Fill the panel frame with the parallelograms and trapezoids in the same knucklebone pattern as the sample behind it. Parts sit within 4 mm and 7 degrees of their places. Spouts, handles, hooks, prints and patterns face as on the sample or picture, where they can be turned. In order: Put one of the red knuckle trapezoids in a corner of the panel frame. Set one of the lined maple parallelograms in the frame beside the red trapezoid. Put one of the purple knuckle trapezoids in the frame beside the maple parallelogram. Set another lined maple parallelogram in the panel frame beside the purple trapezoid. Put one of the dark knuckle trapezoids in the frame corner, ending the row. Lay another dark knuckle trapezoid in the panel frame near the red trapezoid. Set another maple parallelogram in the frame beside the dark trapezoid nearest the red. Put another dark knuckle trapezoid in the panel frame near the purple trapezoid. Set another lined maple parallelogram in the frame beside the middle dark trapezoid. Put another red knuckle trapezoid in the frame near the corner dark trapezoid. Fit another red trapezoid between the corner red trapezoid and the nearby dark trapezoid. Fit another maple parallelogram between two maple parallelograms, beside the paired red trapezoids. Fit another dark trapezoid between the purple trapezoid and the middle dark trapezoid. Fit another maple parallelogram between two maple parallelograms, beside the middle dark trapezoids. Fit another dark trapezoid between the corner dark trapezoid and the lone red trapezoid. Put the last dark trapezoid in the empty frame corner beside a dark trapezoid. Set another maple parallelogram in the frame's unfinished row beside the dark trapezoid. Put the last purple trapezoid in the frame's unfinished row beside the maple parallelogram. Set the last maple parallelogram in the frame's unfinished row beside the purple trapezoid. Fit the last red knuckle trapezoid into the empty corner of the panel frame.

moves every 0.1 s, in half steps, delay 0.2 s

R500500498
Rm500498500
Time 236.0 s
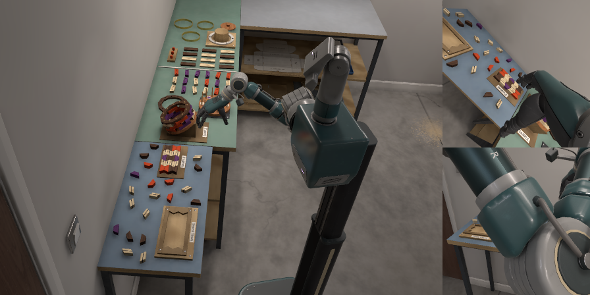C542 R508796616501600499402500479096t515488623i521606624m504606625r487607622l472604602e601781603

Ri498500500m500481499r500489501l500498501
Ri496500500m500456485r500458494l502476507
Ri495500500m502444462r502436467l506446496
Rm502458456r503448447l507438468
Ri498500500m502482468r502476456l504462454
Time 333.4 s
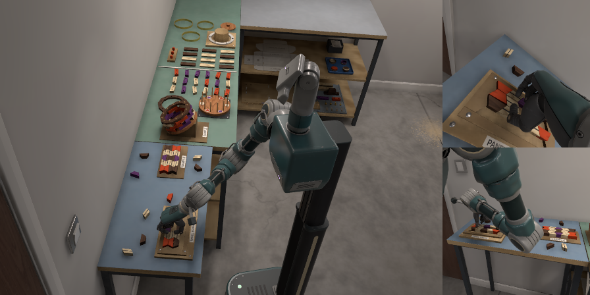C542 R471845507501600493400501499010t518528608i518562609m506544563r490542556l478542551e533816584

R426510488506498502500m500500506r500499505l500499503
R420518488506498502500m500500504l500500503
R424522488506498502500m500501503r500500504l500500502e458480472
R436522490r500500502e464480476
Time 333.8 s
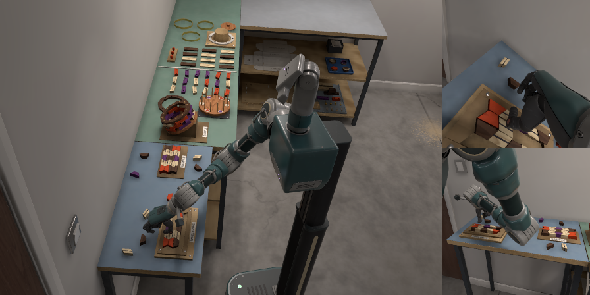C542 R458845505500600497400500498019t517523607i517570608m506543572r490540562l478540556e526814579

R454516492504500504500m500500501r500500502
R470510494r500500502l501500501
R488504496
R496500498
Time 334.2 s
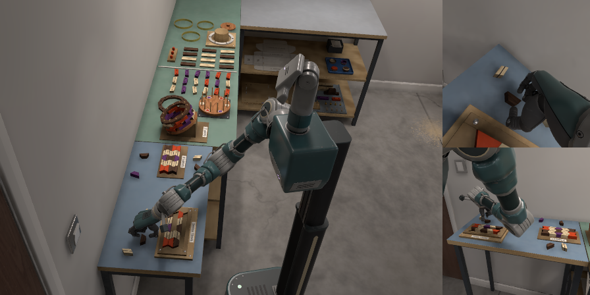C542 R447849504499600499400499497019t517523607i517571608m506544574r490540565l478540558e519810574

R502500500l500499501
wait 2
R502508500t500505500i501495500
R502518500502498500500
R504520500i500495500
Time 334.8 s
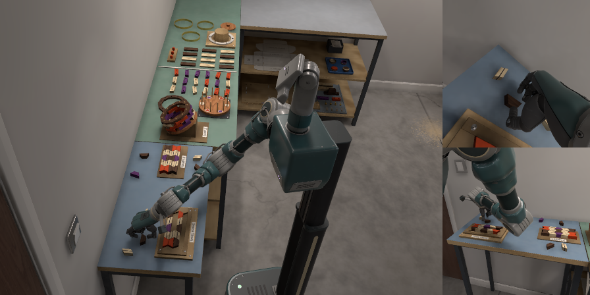C542 R445850503498600500400498497019t517523607i517571608m506543574r490540566l479539559e518810573

R502510498t500502499i500495500
R502504498i500495500
Rt500502500i501495500
Rt500503500i501495500
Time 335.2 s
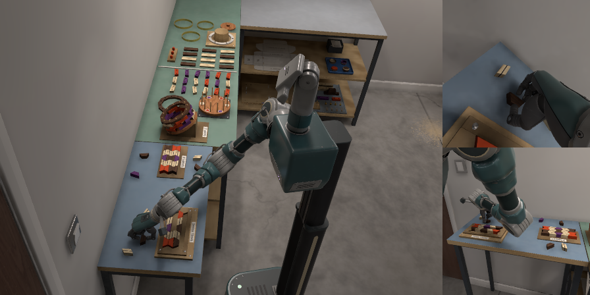C542 R445853503498600501400499496011t517528607i517565608m506543574r490540566l479539559e519810573

Rt500504500i501495500
Rt500501499i500499499
R502498500t500502499i500497498m500500499r500500499
R502488500t501503498i501496497m500500497r500500497l501501498
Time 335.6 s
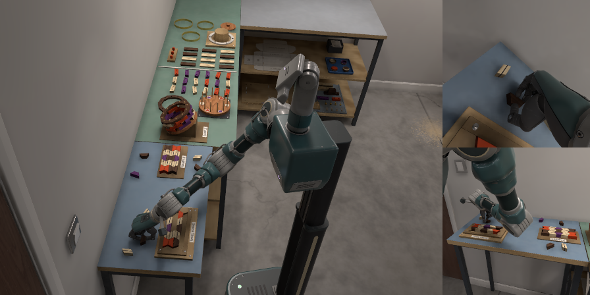C542 R445853503498600500400498496007t517530607i518560609m506543574r490540566l479539559e519810573

R504472500
R510456502t500505497i501493497m500500497r500500497l501500497
R518450506498502500500t500506497m500500497r500500497l500500498
R538452514i501492497m500500497r500500497l500500498
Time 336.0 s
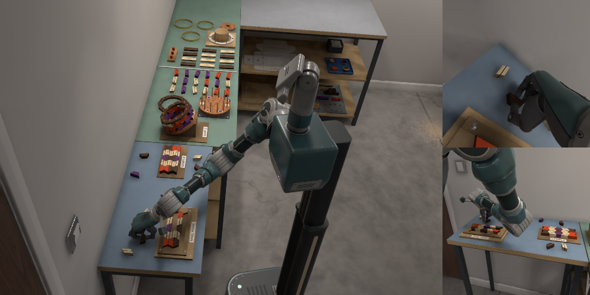C542 R445852504499600500400499496006t518531607i518560608m506543572r490540565l479539558e518810573

R558462522496502498500m500500497r500500497l500500498
R580480532496502498500e536514552
R590498537496502498500m500500497r500500497l500501498
R590512537496502498500
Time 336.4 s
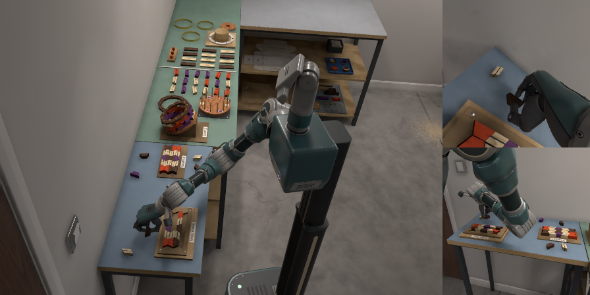C542 R451842506499600499400499497006t518531607i518560609m506543568r490540561l479540555e521811577

R578516530m500500497r500501498l500501498
R558514522498500498500
R538512514498500498500
R518506508m500501499r499501499l500501498
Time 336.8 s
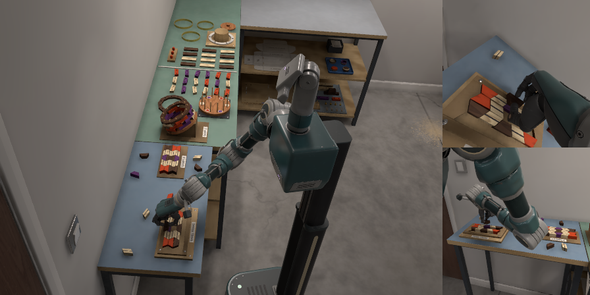C542 R468843514500600495400500499006t518531607i518560609m506543565r490540558l479541553e531814589

R508502502
hold
Rm500501499r500501499
hold
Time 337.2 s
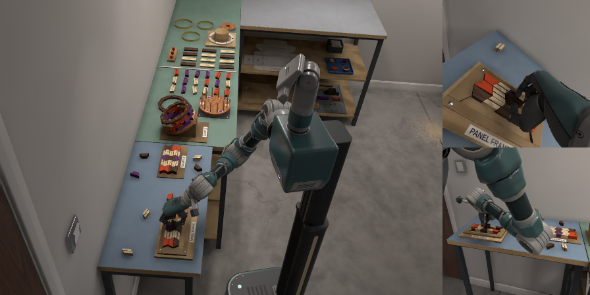C542 R473844516501600494400500499006t518531607i518560609m506544563r490541557l478542551e535815592

hold
R502500500500500504500
R502502500
R504508500
R504510498
R504512496
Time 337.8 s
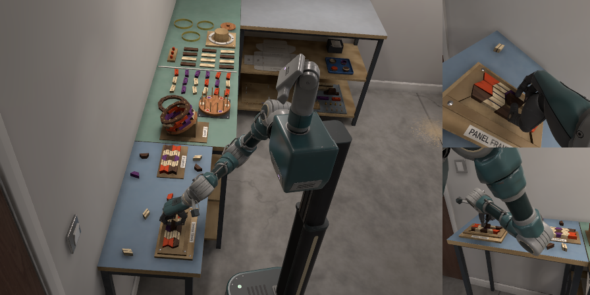C542 R473845516499600494400499499007t518531607i518560609m506545562r490542556l478542551e536815592

R502510496
R502510496
R502510496
hold
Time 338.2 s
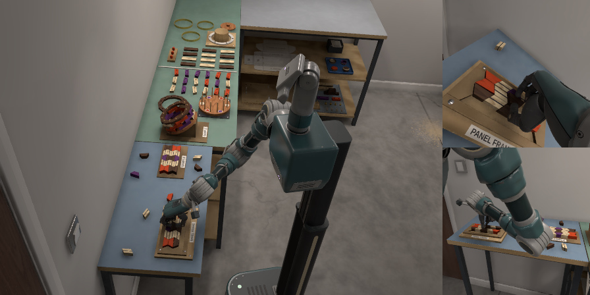C542 R473847516499600494400499499007t518531607i518560609m506545562r490542556l478542551e536815592

hold
hold
R502502498t499505497i501494497r500501500
R502502498500502500500t500502499i501498499
R502496498t500499500i500501500r500499500
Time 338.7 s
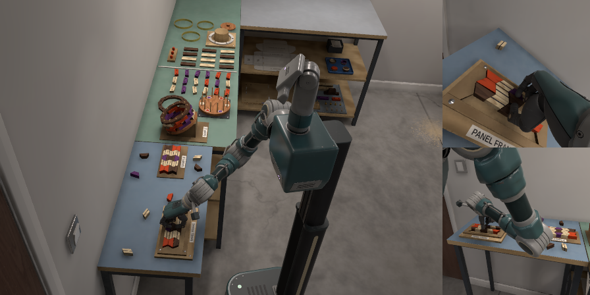C542 R473848516499600494400499499007t518531607i518560609m506545562r490542556l478542551e537815592

R500486500r500499500
R492476504500506500500t500497501i499502500e484494500
R480472514502512500500t500494501i499507500m500499503r500499502l500499502
R456480530504520500500t499492499i499510499m500498507r500499504l500499503
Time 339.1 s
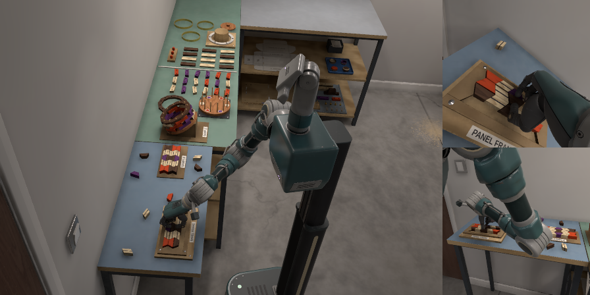C542 R473848516499600494400499500007t518531607i519560609m506545562r490542556l478542551e537815591

R434494542504524500500t499495499i499508499m500499508l501498506
R418510554504526500500t499498499m500499507r500499506l500500504
R414518558504528500500m500500505l500500502
R420524556504530500500r500500504l500500502
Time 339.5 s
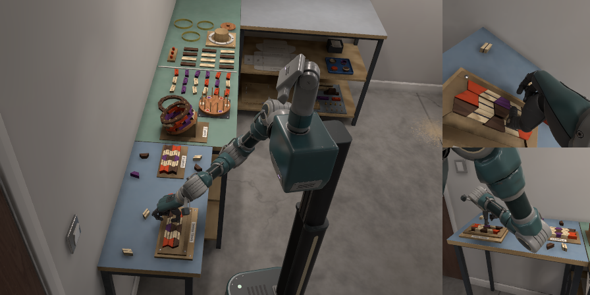C542 R465844521499600496401499512019t517523607i517570608m506543568r490541560l478540554e532814590

R430520548504528502500m500501502r500500502
R448516534504522502500r500500502
R466510522504516502500m500500501l500500502
R486506510502508500500
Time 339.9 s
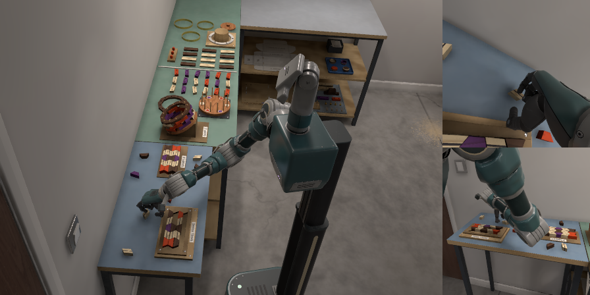C542 R448849532499600499405499531019t517523607i517571608m506543573r490540565l478540557e527812588

hold
Rl501499501
hold
hold
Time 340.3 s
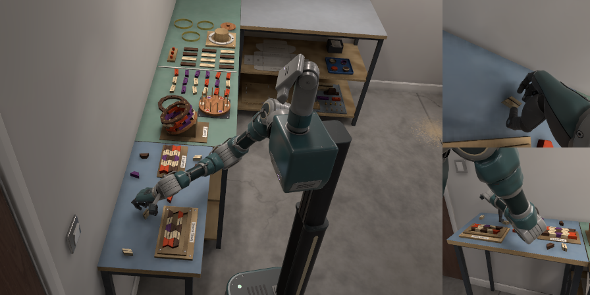C542 R443850535499600501407499538019t517523607i517571608m506543574r490540566l478540559e525812586

R502508498t501505500i501495500
R502516498e498498502
R502516498i501495500
R502508500i500495500
R502504498t500501500i500495500
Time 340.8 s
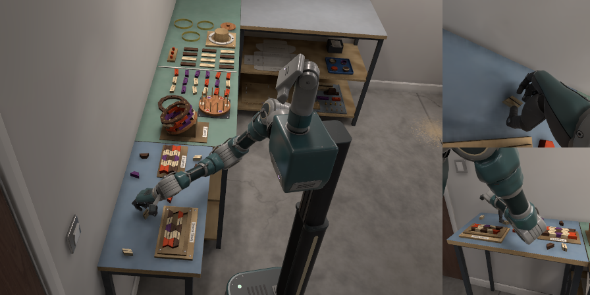C542 R443852535499600501407499538014t517526607i518567608m506543574r490540566l479539560e525812586

Rt500502500i500495500
Rt500503500i501495500
Rt500504500i501495500
Rt500504500i501495500
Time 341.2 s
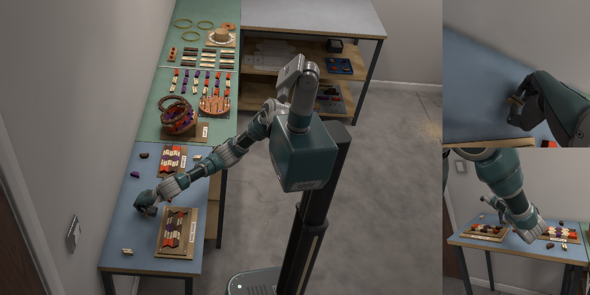C542 R443853535499600501407499538010t518528607i518562608m506543574r490540566l479539560e525812586

R502496498t500501498i500498498
R504488498t500503497i500496497m500500497r500501498l500500498
R504474498r500500497
R510458496502496504500t500506497i501494497m500500497l501500497
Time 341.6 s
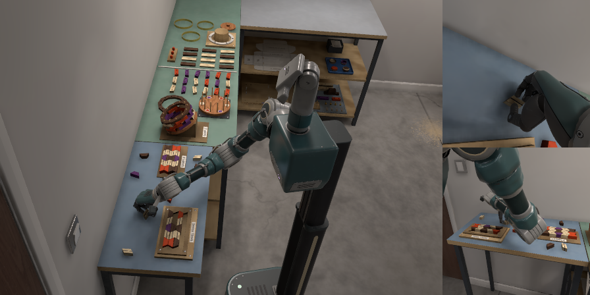C542 R443853535499600501407498538007t517530608i518559609m506543574r490540566l479539560e525812586

R520450494502492506500i501492496m500500497r500500497
R542452484502484508500t500506497m500500497r500500497l501501497
R564460478500476510500
R586478470500470514500m500500497r500500497l500500498e544506546
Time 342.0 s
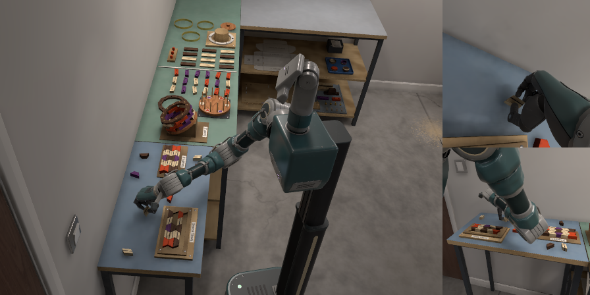C542 R444847535497600501407497536006t518531607i518560609m506543571r490540563l479539557e525811587

R598496467500468516500m500500497l500500498e554506550
R596510467500470514500e554504546
R584516470498472512500m500500497r500501498l500501498
R562516478498478510500
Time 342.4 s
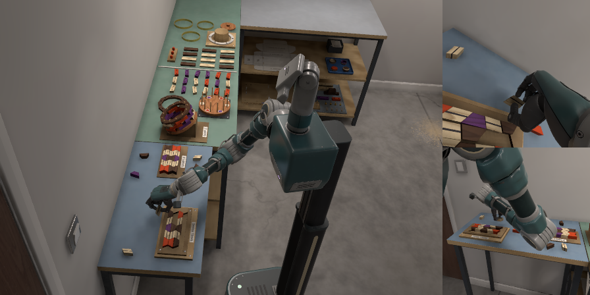C542 R460841530487599500402488517006t518531607i518560608m507544567r491540560l479539554e533812596

R544512484498482508500
R522506492m500501498r499501498l500501499
R508502496
hold
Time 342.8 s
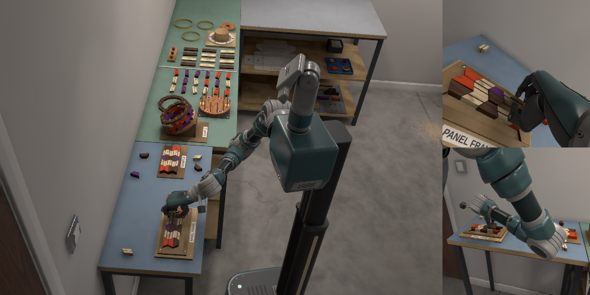C542 R473844525480598496402480501006t518531607i518560608m507544564r491541558l479540552e542813602

hold
Rr500502499l500501499
R502500500500500494500
R500500498500500486500
R498500498498502478500
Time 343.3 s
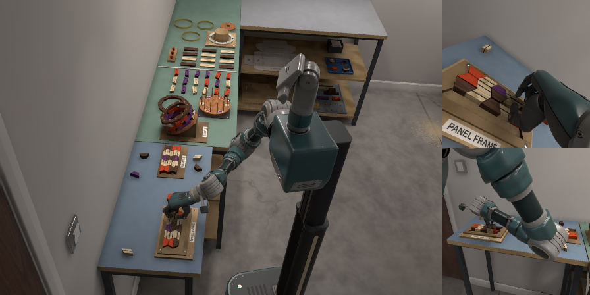C542 R473844525480598495402480500007t518531607i518560608m507545563r490542556l478542551e542813603

R496500496498504474500
R498500498498502476500
R500500498500502484500
R502504500500502492500
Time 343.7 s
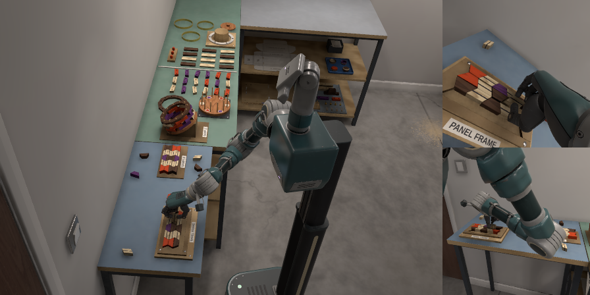C542 R473844525491599495400491501007t518531607i518560608m507545563r490543556l478542551e539813601

R502508498
R502510498
R502510496
R502510494
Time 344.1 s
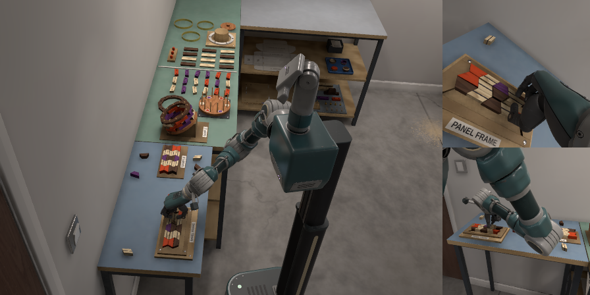C542 R473845525501600494400501502007t518531607i518560608m507545563r490543556l478542551e537813599

R502510494
R502510494
hold
R504502498
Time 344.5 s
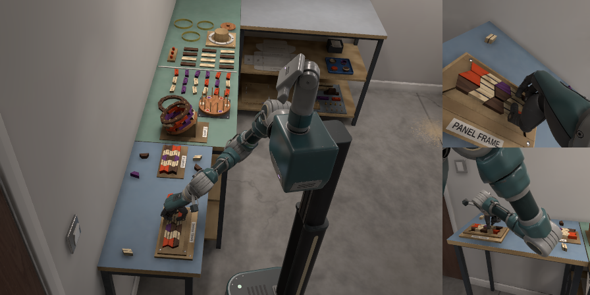C542 R473848524501600494400501503007t518531607i518560608m507545563r490543556l478542551e538813599

hold
hold
hold
R500500498t500503498i501496498
